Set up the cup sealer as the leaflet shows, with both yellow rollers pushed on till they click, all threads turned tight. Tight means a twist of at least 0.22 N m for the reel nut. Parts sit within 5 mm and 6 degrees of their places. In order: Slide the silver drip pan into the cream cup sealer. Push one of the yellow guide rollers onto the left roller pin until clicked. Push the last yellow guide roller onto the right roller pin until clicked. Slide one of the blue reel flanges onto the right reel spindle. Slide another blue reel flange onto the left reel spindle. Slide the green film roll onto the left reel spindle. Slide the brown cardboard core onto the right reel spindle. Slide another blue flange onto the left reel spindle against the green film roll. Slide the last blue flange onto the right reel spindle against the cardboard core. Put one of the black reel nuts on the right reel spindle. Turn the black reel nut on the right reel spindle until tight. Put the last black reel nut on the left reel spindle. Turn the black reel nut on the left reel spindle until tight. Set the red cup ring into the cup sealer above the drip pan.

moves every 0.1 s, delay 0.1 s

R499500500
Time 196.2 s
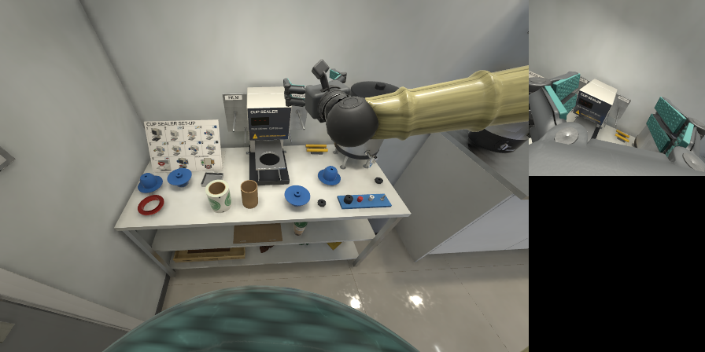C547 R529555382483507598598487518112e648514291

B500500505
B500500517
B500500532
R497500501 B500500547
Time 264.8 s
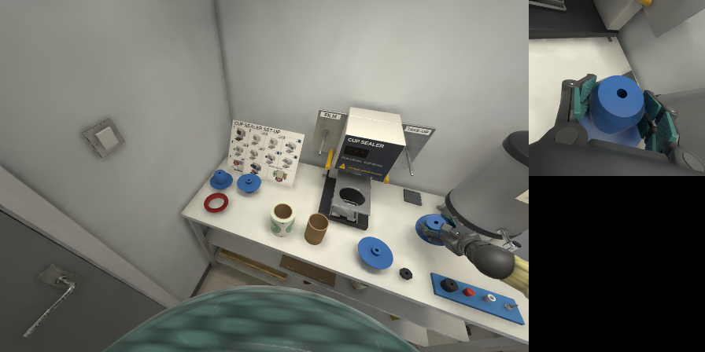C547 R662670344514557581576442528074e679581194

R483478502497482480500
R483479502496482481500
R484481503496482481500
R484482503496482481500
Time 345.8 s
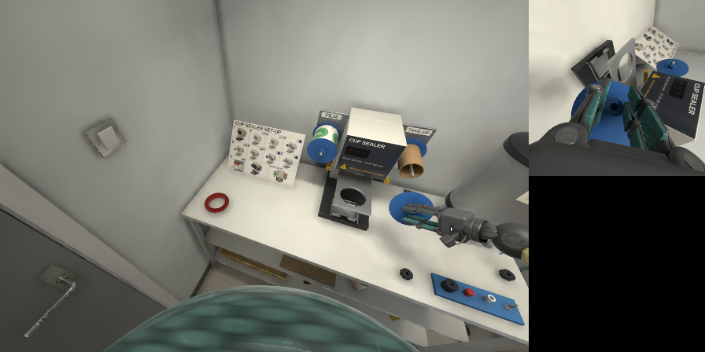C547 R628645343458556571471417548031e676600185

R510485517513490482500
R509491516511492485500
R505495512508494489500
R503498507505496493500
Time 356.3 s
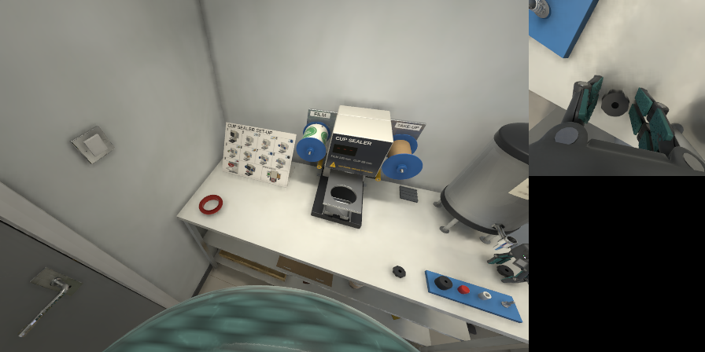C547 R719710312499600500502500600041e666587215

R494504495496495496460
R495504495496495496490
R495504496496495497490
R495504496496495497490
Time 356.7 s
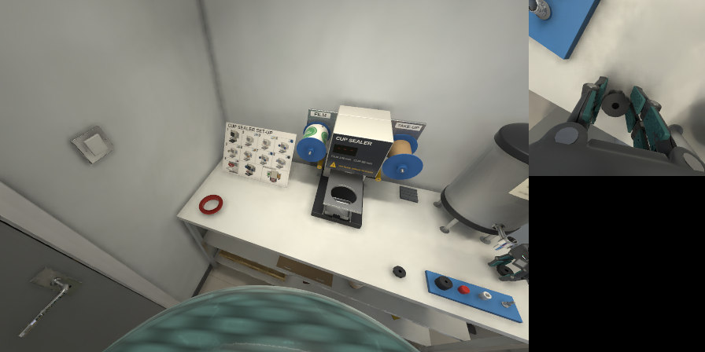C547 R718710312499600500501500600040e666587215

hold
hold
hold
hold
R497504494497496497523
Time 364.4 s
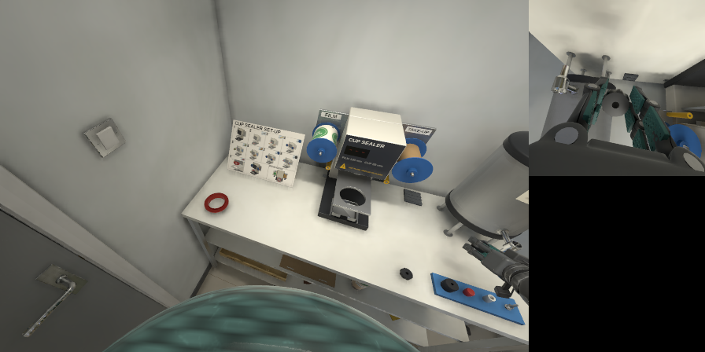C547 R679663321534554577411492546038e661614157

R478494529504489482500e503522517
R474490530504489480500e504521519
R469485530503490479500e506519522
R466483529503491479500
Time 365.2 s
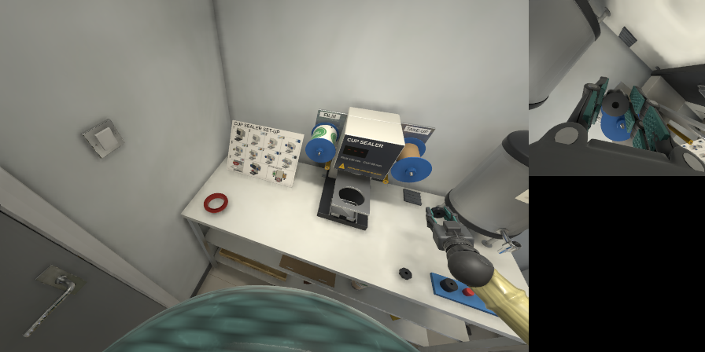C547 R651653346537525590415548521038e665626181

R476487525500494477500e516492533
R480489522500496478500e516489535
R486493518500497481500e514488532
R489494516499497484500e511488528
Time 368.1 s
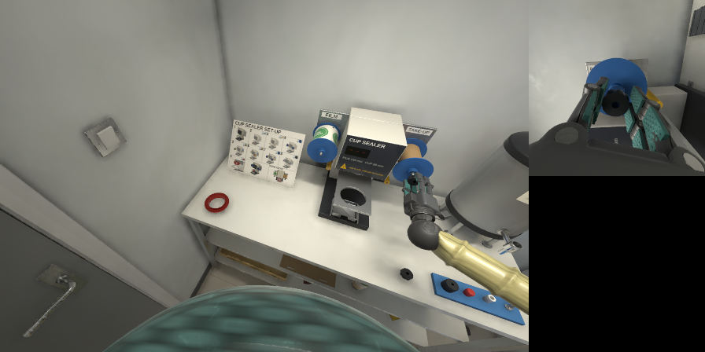C547 R642640371538501592468594513038e680615216

R500499505
R501500505
R502499505
R502499505
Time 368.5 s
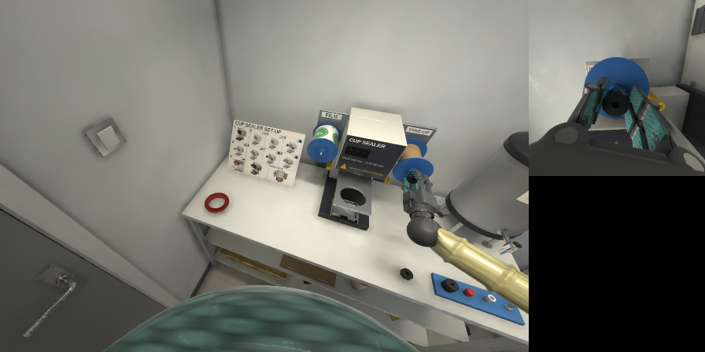C547 R643640373538501592468594512038e680617217

R501500500
hold
hold
hold
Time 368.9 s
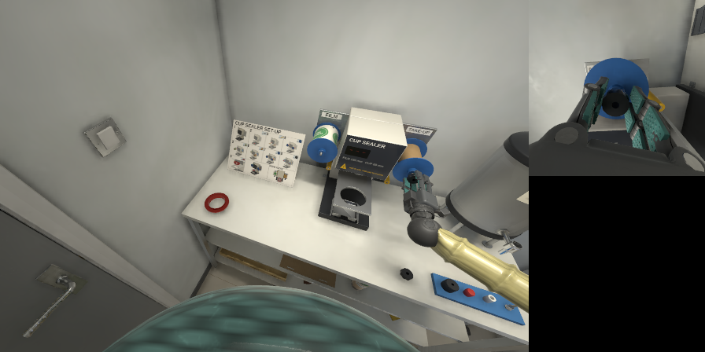C547 R643640373538501592468594513038e680616217

hold
hold
R499499501
R499499502
R500499502
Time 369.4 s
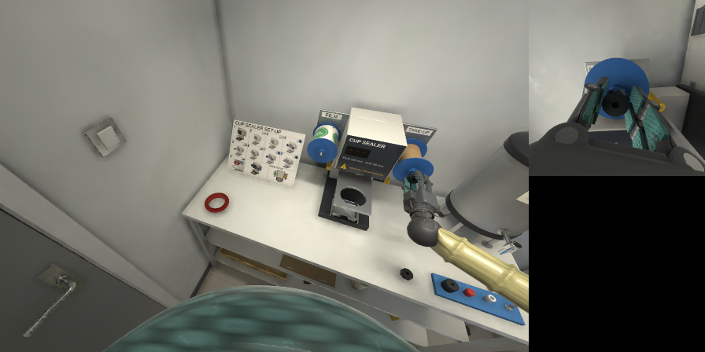C547 R643640373538501592468594512038e680616217

R500499502
R500499502
R500499503
R500498502
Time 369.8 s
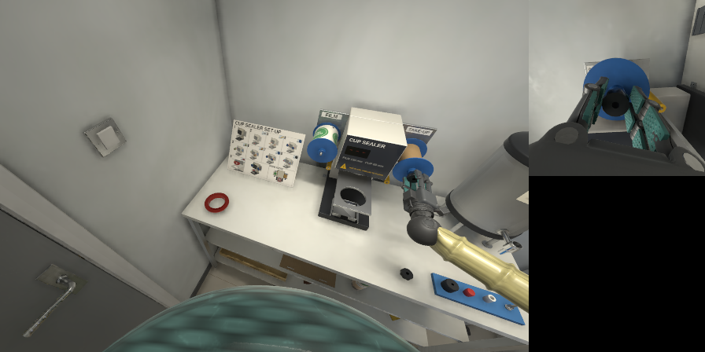C547 R643640374538500592468594513038e679617218

R500498502
hold
R500498503
R501499503
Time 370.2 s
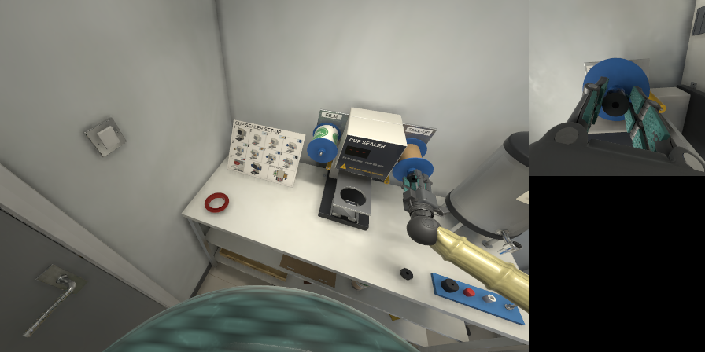C547 R643640374538501592468594513038e679617218

hold
hold
hold
hold
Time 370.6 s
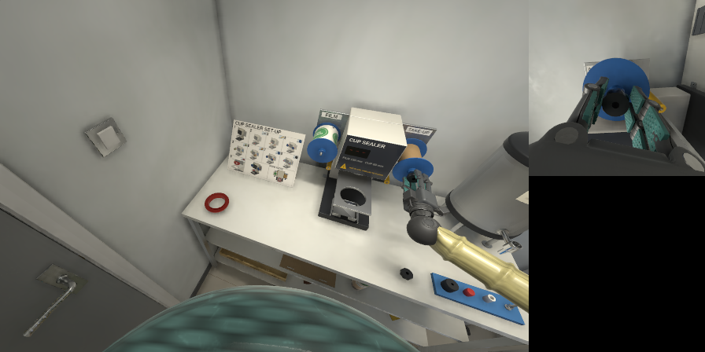C547 R643640374538501592468594513038e680617218

R501499502
hold
R500500503
R500499503
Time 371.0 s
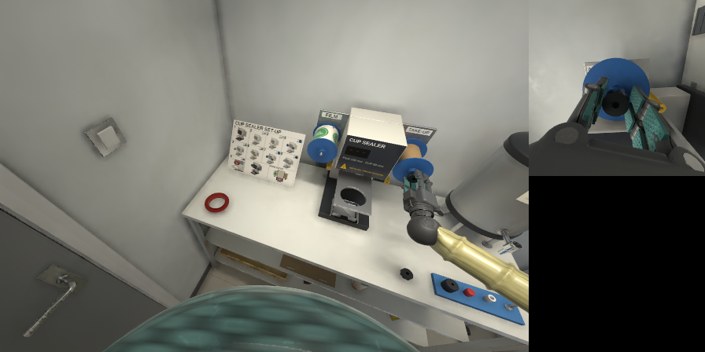C547 R644640374538501592468594513038e680617218

R500498503
R501498503
R501498502
hold
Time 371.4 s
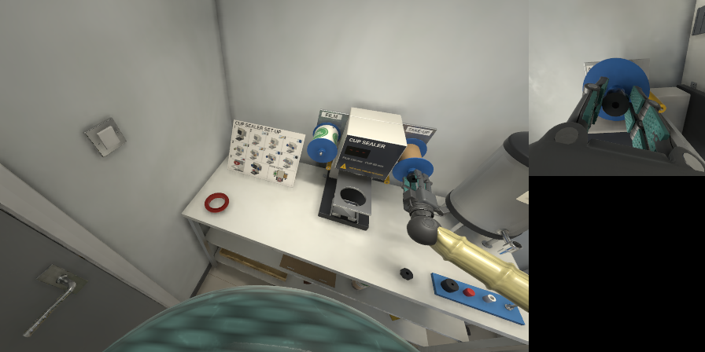C547 R644640374538501592468594513038e680617218

R502498502
R502499502
hold
R502500503
hold
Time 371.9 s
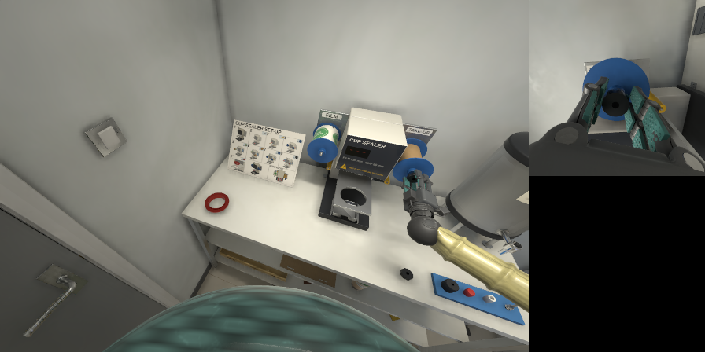C547 R644640374538501592468594513038e680617218

R501501503
hold
R500501503
R500500503
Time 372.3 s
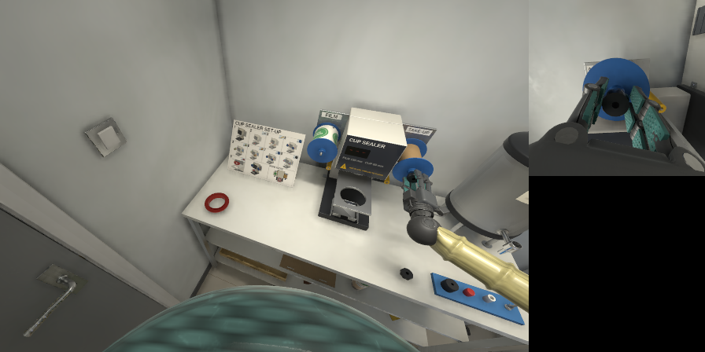C547 R644640374538500592468594513038e680617218

R499500503
hold
R499499503
R498498504
R499498503
R499497503
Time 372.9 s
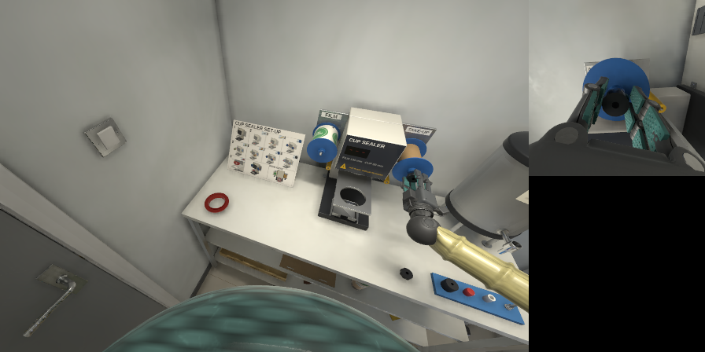C547 R643640374538501592468594513038e679617218

R499496503
hold
R500495502
R501496502
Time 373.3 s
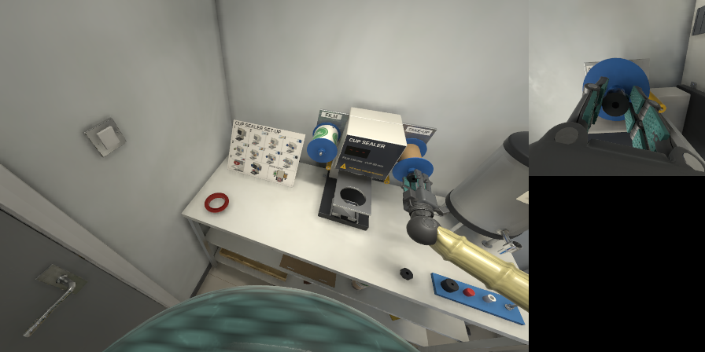C547 R643640374538501592468594512038e679616218

R501497502
R502498502
R502500502
R501501502500500499500
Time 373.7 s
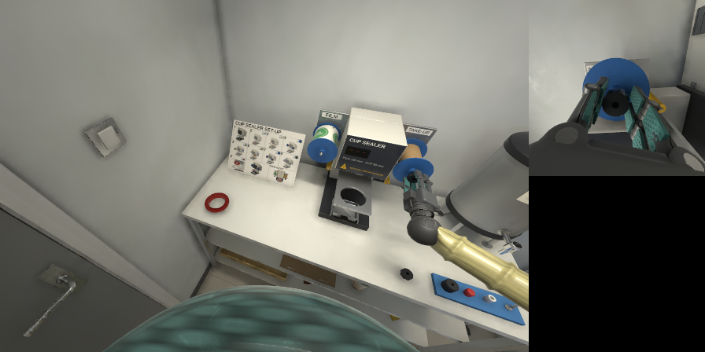C547 R644640374538501592468594513038e680616218

hold
R501502503
R501501503
R502502502
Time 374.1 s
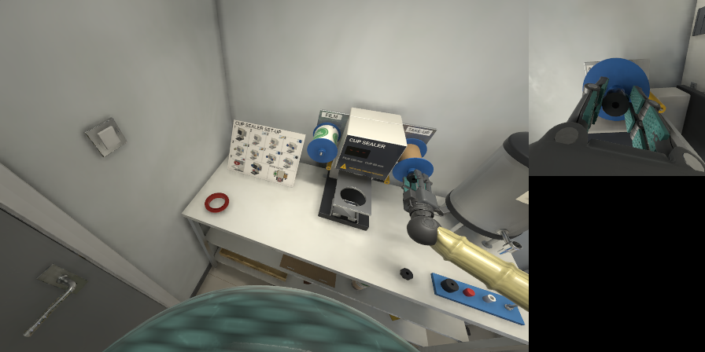C547 R644640374538501593469594512038e680616219

hold
R503504502
hold
R502505502
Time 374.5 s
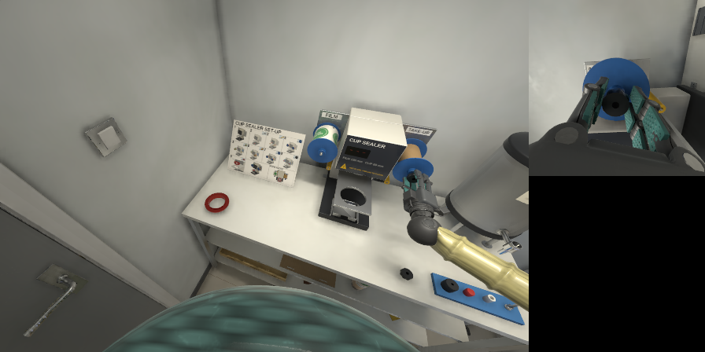C547 R644640374538500593469594512038e680616219

R500501501500500500500
hold
hold
hold
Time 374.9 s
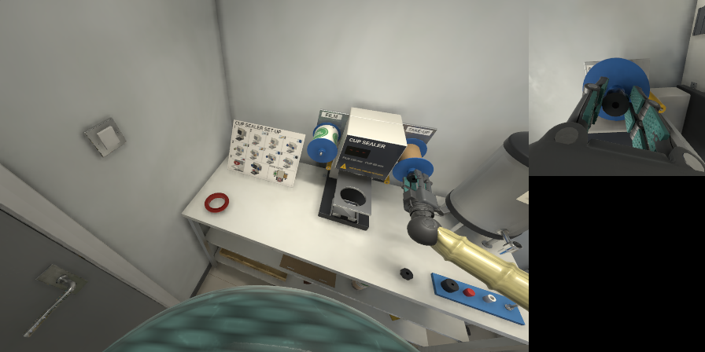C547 R644640374538500593469594512038e680615218

hold
R500502501507500517505e492523492
R500503501514500534500e483546483
R500503501516500540500e475559482
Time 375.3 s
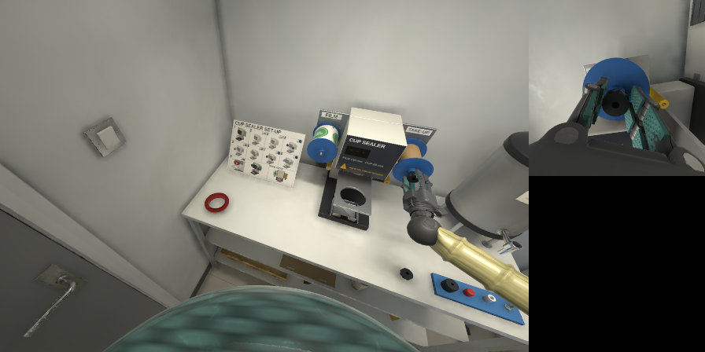C547 R643640374537501593446582521038e677625215

R499502501517501541500
R499502501517501541500e464564486
R499501501516501538500e462561489
R500501501510501523500
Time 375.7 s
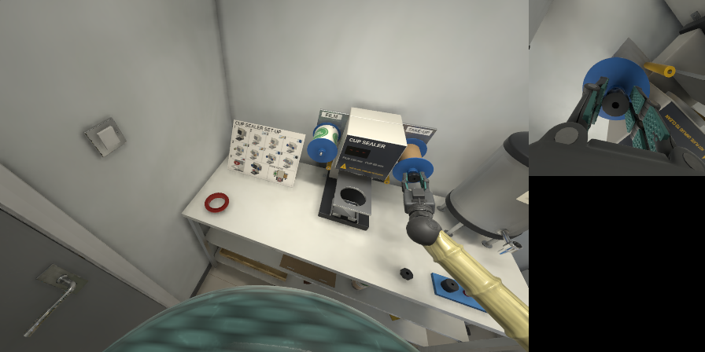C547 R643641375537501593411530535039e663650209

R501501501504501508500
hold
hold
R500500500500500500500
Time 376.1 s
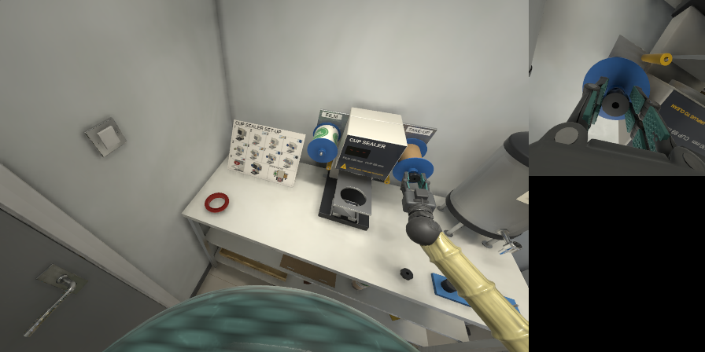C547 R643641375537501593409523535039e661653208

hold
hold
hold
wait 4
R500500500500501499515
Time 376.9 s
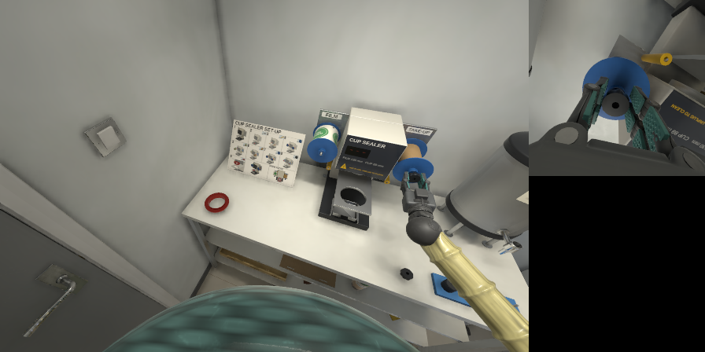C547 R642641374536501593409523535039e661653208

R501500500498502495500
R501498500492501480500e520471507
R498495501486500465500e534446513
R498495501482500457500e537434518
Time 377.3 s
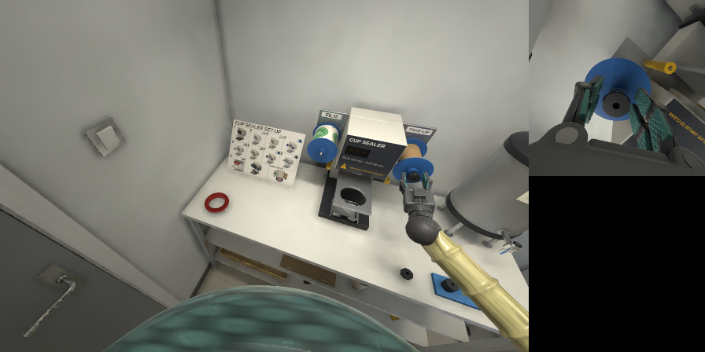C547 R643640375538500593421552532054e669641211

R499497501481500456481e532434520
R499499500488500470500
R499499500496500490500
R499500500505500513500
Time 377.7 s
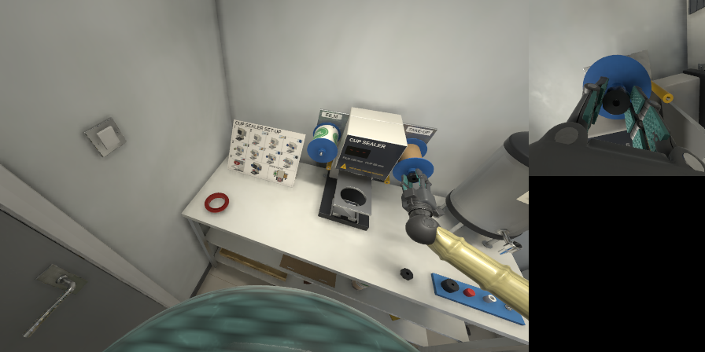C547 R643640375538500593449584521039e678623217

R499500500512500530500e483540487
R500500499515500538495e474553483
R500500499516500540500e468559484
R500500499517500540500
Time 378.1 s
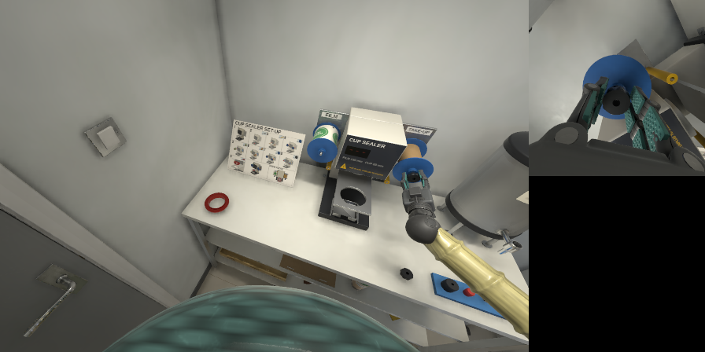C547 R642640375537501593417545533039e668643211

R500500499517501539500e460559490
R501499499511501526500
R501499499505501511500
hold
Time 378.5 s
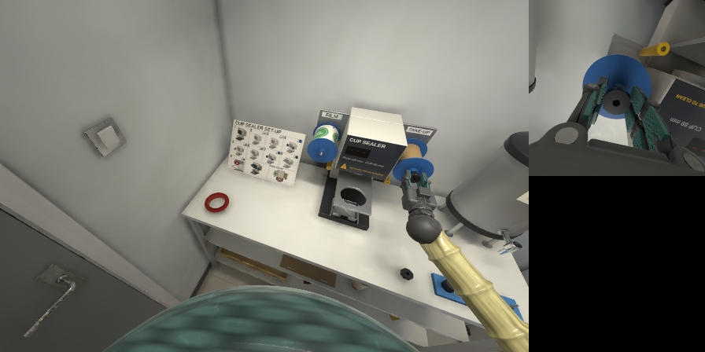C547 R642640375537501593407506537039e658658208

hold
R500500500500500500500
hold
hold
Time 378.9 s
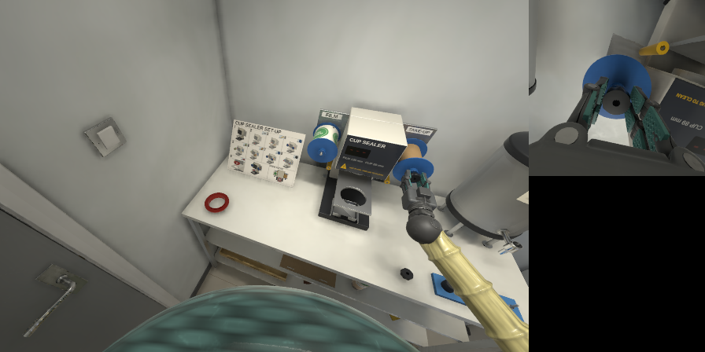C547 R642640375537501593407506537039e658658208

hold
R500500500500500500500
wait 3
R500500499500501500515
R501499499499501496500
R500499499493501482500e517478503
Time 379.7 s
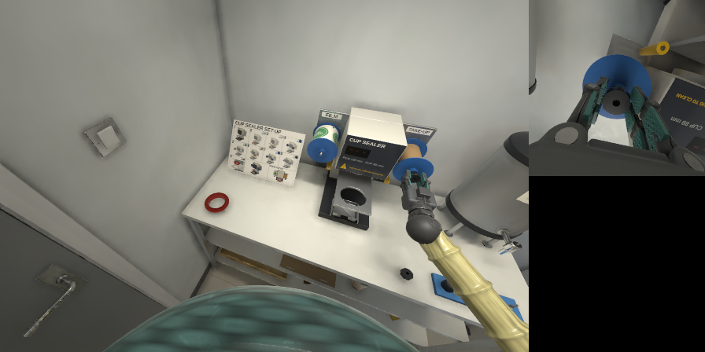C547 R642640375538501593408508537054e658657208

R499499500487500468500
R499499501485500462500e536443511
R499499501484500461500e532443514
R499499500483500461500e529442517
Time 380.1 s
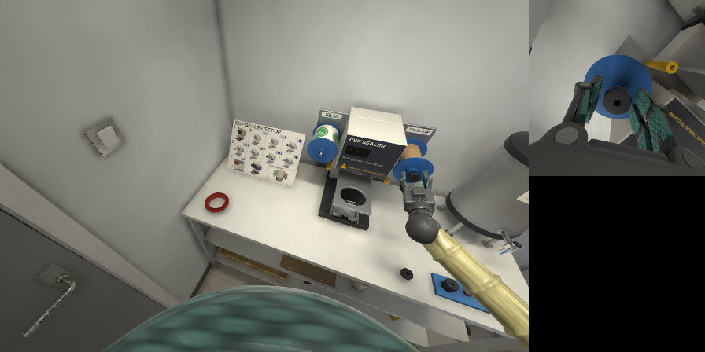C547 R642640375538500593423555532054e672635213

R499499500485500464481
R499500500491500479500
R500500500498500497500
R499501500507500520500e489527490
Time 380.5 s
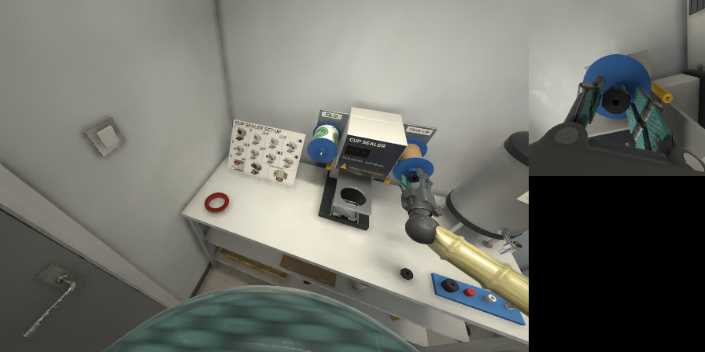C547 R642639375538500592453586519039e679620218

R499501500515500538500e476555482
R500501500519500546495e468566480
R500501500520500548500e460570482
R500501500519500547500e453571486
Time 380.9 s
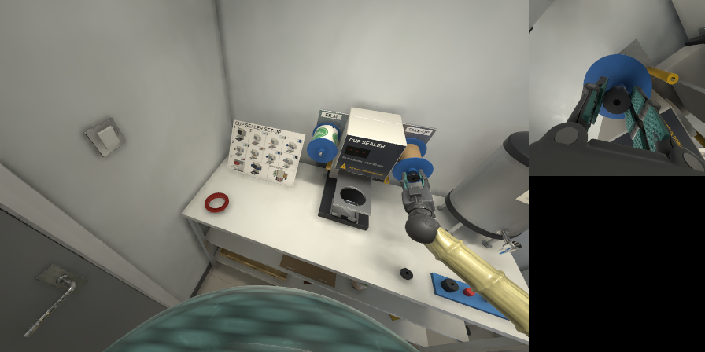C547 R642639375537501593416543534039e666646211

R500501500518501545500
R500501500512501528500
hold
R500500500501501502500
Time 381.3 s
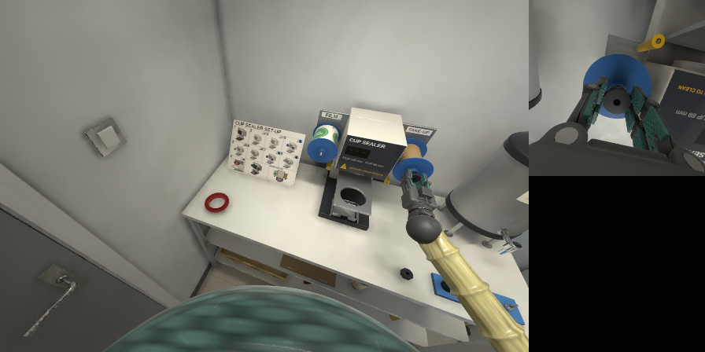C547 R642640375537501593408490537039e654663208

hold
R500500500500501501514
R500500500500501500500
R500500500499501496500e501499501
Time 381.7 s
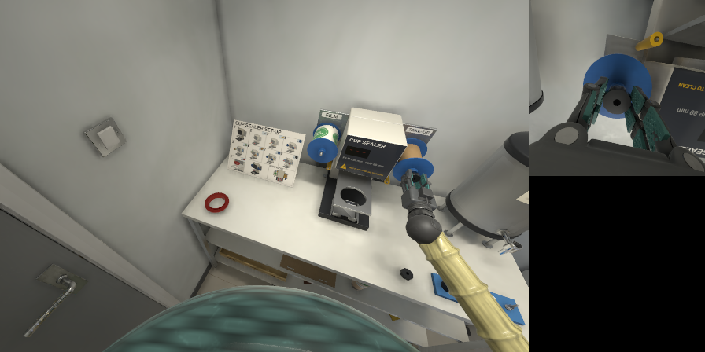C547 R642640375538500593408490537054e653663208

R499500500493500482500e517479502
R499500500487500468500e534456505
R500499500484500462500e540444509
R500499500484500461500e538440512
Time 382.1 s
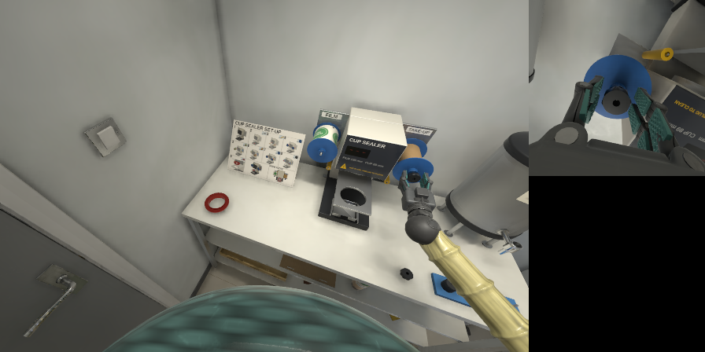C547 R642640375538500593413533535053e665647210

R499498501484500461500e534440515
R499499501484500463481e527445516
R499499500490500478500
R499499500499500497500
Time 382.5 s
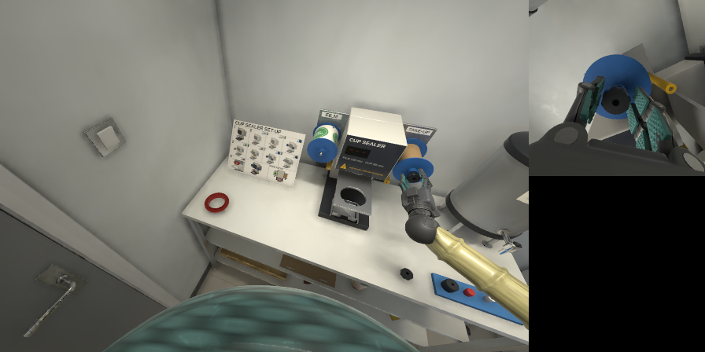C547 R642640375538500593441577524039e676626216

R499501500508500520500e488528492
R499501500515500538500e474554484
R500501499518500546500e463567483
R500501499519500547500e456569485
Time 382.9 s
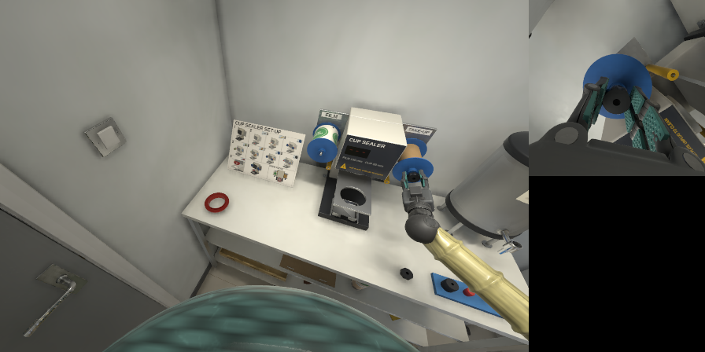C547 R642639375537501593414537535038e667645211

R500501499520501548500e450569490
R500501499518501544500e449561495
R500501499511501527500
R500501499504501510500
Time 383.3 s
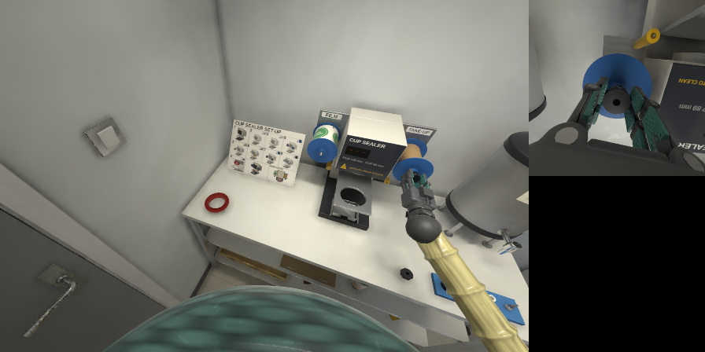C547 R642640375537501593410474536038e649668208

hold
hold
R500500500500500500500
hold
hold
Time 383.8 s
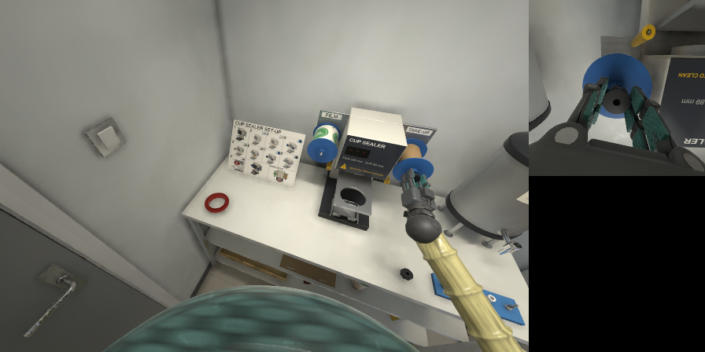C547 R642639375537501593411473536038e649668208

hold
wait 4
R500500499500500499516e504496500
R500501499498501496500e511488499
R500501499492501480500
